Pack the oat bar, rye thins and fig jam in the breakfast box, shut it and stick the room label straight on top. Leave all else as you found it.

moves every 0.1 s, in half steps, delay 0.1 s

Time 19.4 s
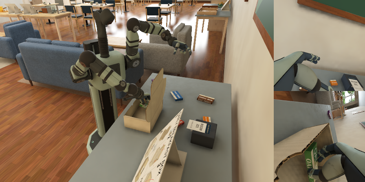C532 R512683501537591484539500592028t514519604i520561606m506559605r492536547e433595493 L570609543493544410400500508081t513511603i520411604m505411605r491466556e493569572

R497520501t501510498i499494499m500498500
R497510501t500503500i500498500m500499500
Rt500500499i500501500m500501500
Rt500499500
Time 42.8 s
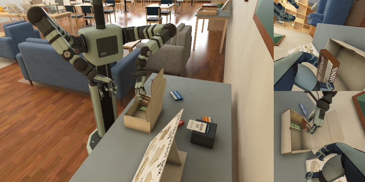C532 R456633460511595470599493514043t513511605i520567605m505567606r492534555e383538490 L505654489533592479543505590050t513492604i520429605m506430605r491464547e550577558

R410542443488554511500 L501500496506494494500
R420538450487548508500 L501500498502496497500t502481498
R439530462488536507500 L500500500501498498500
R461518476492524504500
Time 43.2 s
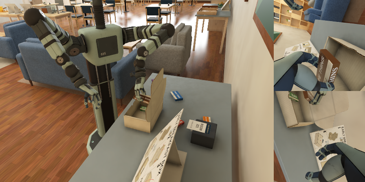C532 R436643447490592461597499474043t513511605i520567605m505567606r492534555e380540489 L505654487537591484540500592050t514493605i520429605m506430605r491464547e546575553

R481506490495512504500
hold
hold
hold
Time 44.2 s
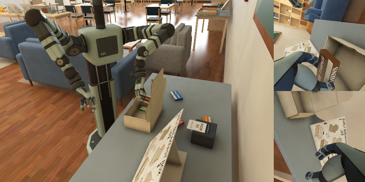C532 R433644445487591460595500469043t513511605i520567605m505567606r492534555e381540489 L505654488537591484540500592050t514493605i520429605m506430605r491464547e546575554

R501498503
hold
L499504502
L500514500
L501532498
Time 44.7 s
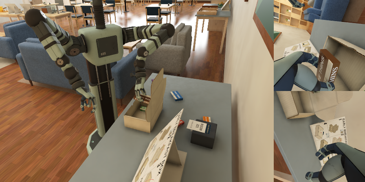C532 R433644445487591460595500469043t513511605i520567605m505567606r492534555e381540489 L505656487537591484540500592050t514493605i520429605m506430605r491464547e546576553

L501550496
L502564494
L502570494
L502572497e499554490
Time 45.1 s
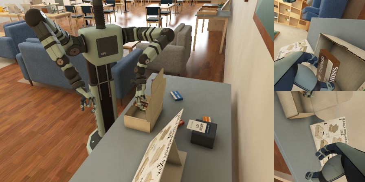C532 R433644445487591460595500469043t513511605i520567605m505567606r492534555e381540489 L506667486537591484540500592050t514493605i520429605m506430605r491464547e546582551

L503568499t500480498e498554496
L503558502
L502548504
L499536502
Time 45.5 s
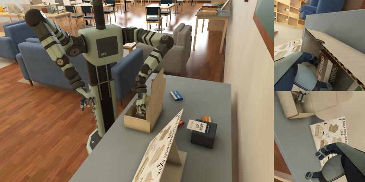C532 R434644445487591460595500469043t513511605i520567605m505567606r492534555e381540489 L507682485537591484540500592050t514493605i520429605m506430605r491464547e545594550

L499526502500498500500
L499514502t500490499i500504500m500505499
L501506503t501500500i500500501m500500501
Lt500501500i500499500m500499500
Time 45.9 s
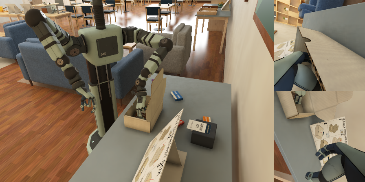C532 R433644445487591460595500469043t513511605i520567605m505567606r492534555e381540489 L506686485538591485539500592052t514493604i520429605m506429605r491464547e544597549

hold
Lt499500500i500499499m500499499
Lt500501500i500499500m500499500
Lt500504500i500495500m500495500
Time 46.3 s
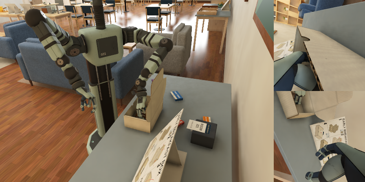C532 R433644445487591460595500469043t513511605i520567605m505567606r492534555e381540489 L506686485538591485539500592055t514495605i520427605m506428605r491464547e544597549

Lt500506500i500494500m500494500r500501504
Lt499504500i500496500r500502505
Lr500502506
Lt499500500r500501504
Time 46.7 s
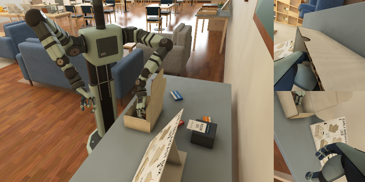C532 R433644445487591460595500469043t513511605i520567605m505567606r492534555e381540489 L506686485538591485539500592066t513500605i520422605m506422605r491466552e544597549

Lr500500503
L501496503
L499494502
L499494502
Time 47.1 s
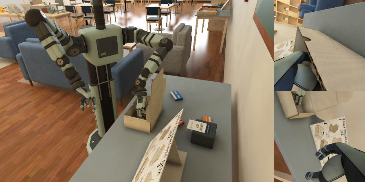C532 R433644445487591460595500469043t513511605i520567605m505567606r492534555e381540489 L506686485537591485539500592066t513500605i520422605m506422605r491466555e544597549

hold
L501498503
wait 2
L501488503
L501474503
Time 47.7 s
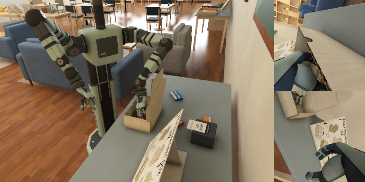C532 R433644445487591460595500469043t513511605i520567605m505567606r492534555e381540489 L506685485537591485539500592066t513500605i520422605m506422605r491466555e544596549

L498452503
L498432503e509462508
L495418504e508456510
L495416504
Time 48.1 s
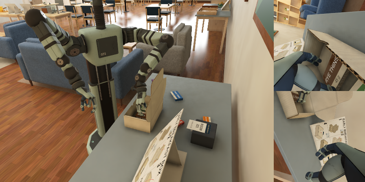C532 R433644445487591460595500469043t513511605i520567605m505567606r492534555e381540489 L506674485537591484539500592066t513500605i520422605m506422605r491466555e546588551

L496432502
L496454502
L498478503
hold
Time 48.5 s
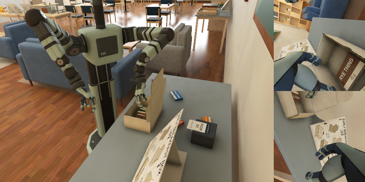C532 R433644445487591460595500469043t513511605i520567605m505567606r492534555e381540489 L505661485537591484539500592066t513500605i520422605m506422605r491466555e545581551

L501498503
hold
hold
B500496507
B499487519
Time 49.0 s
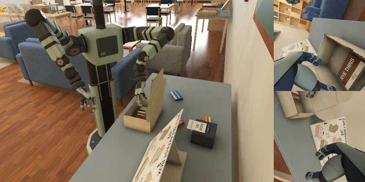C532 R434644445487591460595500469043t513511605i520567605m505567606r492534555e381540488 L505661486538591485539500592066t513500605i520422605m506422605r491466555e545580552

B499476532
B499467544
B499459555
B499453563
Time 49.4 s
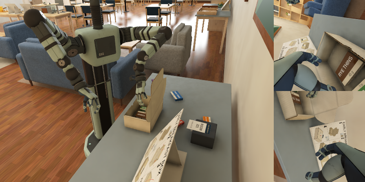C532 R439643442490590458597500478043t513511605i520567605m505567606r492534555e382540480 L506661488539591488531500595066t513500605i520422605m506422605r491466555e540580557

B500448569
B500445573
B500444576
B500445575
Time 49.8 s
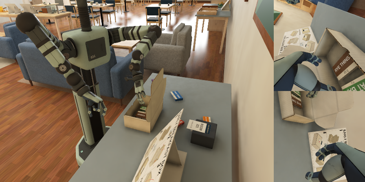C532 R448644433499590457600500498043t513511605i520567605m505567606r492534555e386540459 L505661493540591496511500599066t513500605i520422605m506422605r491466555e525580567

B500447572
B500451566
B499458557
B499466546
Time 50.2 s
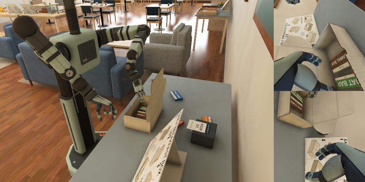C532 R461644427508591458598500519043t513511605i520567605m505567606r492534555e395540439 L504661497540591505489500599066t513500605i520422605m506422605r491466555e507580574

R500496507500500500500 B499475535
R500496507 B500484522
B500493509
hold
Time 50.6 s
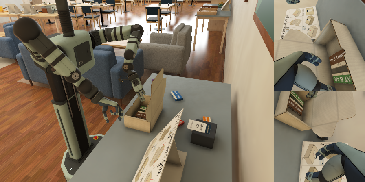C532 R468644425513591460595500530043t513511605i520567605m505567606r492534555e401539430 L503661499540591509478500598066t513500605i520422605m506422605r491466555e498580577

hold
L499498502
hold
hold
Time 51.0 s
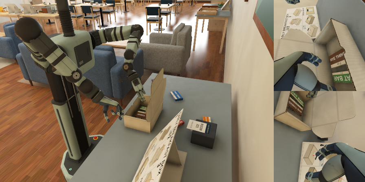C532 R469644425513591460595500530043t513511605i520567605m505567606r492534555e401540430 L504661500540591509478500598066t513500605i520422605m506422605r491466555e498580576

hold
hold
hold
L502500518t500502500i500498500m499498500
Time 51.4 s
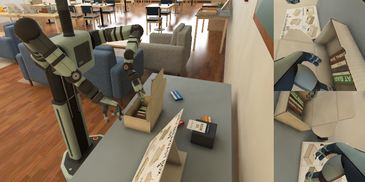C532 R469644425513591460595500530043t513511605i520567605m505567606r492534555e401540429 L504661499540591509478500598066t513500605i520422605m506422605r491466555e498580576

L509500537
L519498565m500498500
L528498588499500502500
L536500605e477514629
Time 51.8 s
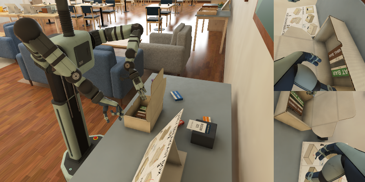C532 R469644425513591460595500530043t513511605i520567605m505567606r492534555e401540429 L507661509539591509478499598070t512502605i520420605m505420605r491466555e497580591

L538500614499500502500
L538502614
L534506611
L530514611
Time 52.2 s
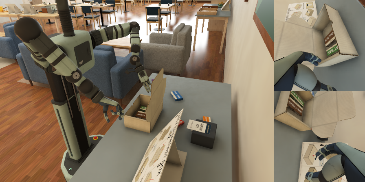C532 R469644426513591460595500530043t513511605i520567605m505567606r492534555e401540429 L515661533538592509478500598070t512502605i520420605m506419605r491466555e487583618

L529520612499500497500
L524524612
L522528615501498496500
L517530612502498494500
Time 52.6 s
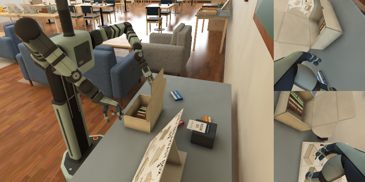C532 R469644425513591460595500530043t513511605i520567605m505567606r492534555e401540429 L521666557540591508478501597070t512502605i520420605m506419605r491466555e472589637

L516532611503500492500
L517528609503500492500
L517528612504498491500
L517524605503498488500
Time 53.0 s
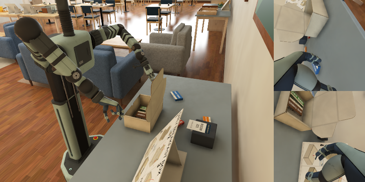C532 R469644426513591460595500530043t513511605i520567605m505567606r492534555e401540429 L525672579544589510477501597070t512502605i520420605m506419605r491466555e460593644

L514524595503498488500
L511516570505498489500
L508510546504498491500
L503504521
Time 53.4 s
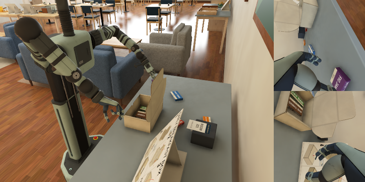C532 R469643426513591460595500530043t513511605i520567605m505567606r492534555e401540429 L529677599551585512476500597070t512502605i520420605m506419605r491466555e451596648

hold
L498498499
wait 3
L498498496
hold
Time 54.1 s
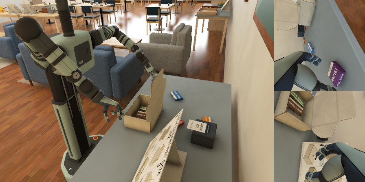C532 R469644426513591460595500530043t513511605i520567605m505567606r492534555e401540429 L530678602553584513475500597070t512502605i520420605m506419605r491466555e450596649

L498498496
L497496498
hold
hold
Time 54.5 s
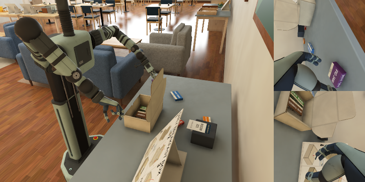C532 R469644426513591460595500530043t513511605i520567605m505567606r492534555e401540429 L530678601553584513476500597070t512502605i520420605m506419605r491466555e451596649

L502506501
L504514501t500499500i500503500m500502500
L509524501t500498500i500501500m500501500
L511532502t500495500i500503500m500503500
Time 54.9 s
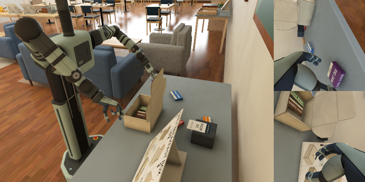C532 R469643426513591460595500530043t513511605i520567605m505567606r492534555e401540429 L530679601553584513476500597069t512502605i520421605m506420605r491466555e452596648

L509532501t500499500m500502500
L506530502t500499500m500501500
L503520502m500501500
L502512501t500499500m500501500
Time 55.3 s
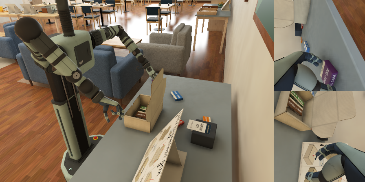C532 R469644426513591460595500530043t513511605i520567605m505567606r492534555e401540429 L533686602553584513476500597064t513499605i520423605m505422605r491466555e461594644

hold
hold
hold
Lt500499500i501503500m500502500
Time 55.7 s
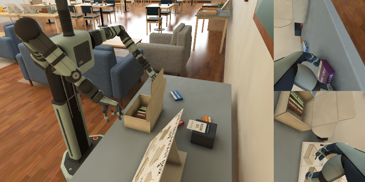C532 R469644425513591460595500530043t513511605i520567605m505567606r492534555e401540429 L534688602553584513476501597062t513498605i519423605m505423605r491466555e463594643

L500500500t500496500i501505500m500505500
Li501506500m500505500
Lt500496500i500507501m500505500
L496500502t500496500i500507501m500505500
Lt500496500m500505500
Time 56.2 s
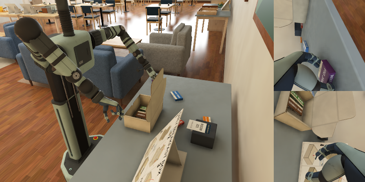C532 R469644425513591460595500530043t513511605i520567605m505567606r492534555e401540429 L534688601553584513476501597055t513494605i520427605m505428605r491466555e463594643

Lt500496500m500505500
Lt500496500i500504500m500505500
Lt500496500m500505500
Lt500496500i501504500m500505500
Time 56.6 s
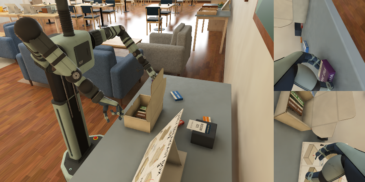C532 R469644425513591460595500530043t513511605i520567605m505567606r492534555e401540429 L534687602553584513476501597045t513490605i519430606m505434605r491466555e463594643

Lt500500499i501504500m500502500
Lt500501500m500499500
Li500505500m500499500
hold
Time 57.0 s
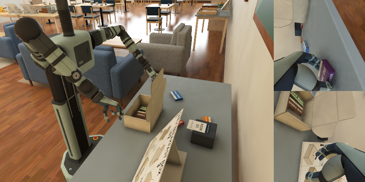C532 R469644425513591460595500530043t513511605i520567605m505567606r492534555e401540429 L534687602553584513476501597043t513490604i520431606m505436605r491466555e463594643

hold
Li501505500
Li501505500
Li501506500
Li500506500
Li500507500
Li500505499
Lt500493499m500503499
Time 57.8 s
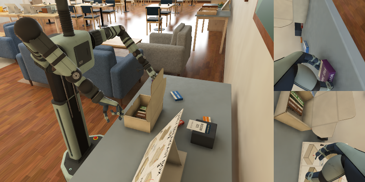C532 R469644425513591460595500530043t513511605i520567605m505567606r492534555e401540429 L534687601553584513476501597041t513490605i520437606m505436605r491466555e463594643

Lt501485498i500507498m500507498r500500498
Lt501480497i500510498m500509498
Lt501482497m500507498r500500498
Lt501482497i499512498m499508498r500500498
